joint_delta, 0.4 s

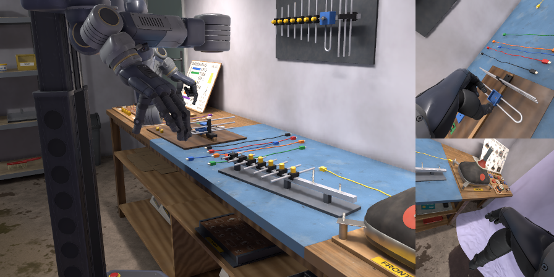R joints 5 88 87 124 -55 -104 -103, 291 -460 264, 0 0 -100, 94 -34 0, 96, tips 15 -12 123, 21 106 124, 4 106 125, -13 107 122, -28 104 102. L joints 76 14 13 115 42 -115 -59, 220 483 169, 6 0 -100, -99 -12 -6, 14, tips 15 -26 124, 15 -68 125, 6 -43 74, -10 -40 66, -21 -39 60. Torso joints 582. Base. Camera 464 -1270 452, -9 97 -24, 100 9 -4

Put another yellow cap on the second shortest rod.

L767570339405549504465499t500500500i500500500m500500500r500500500l500499500 B500500500
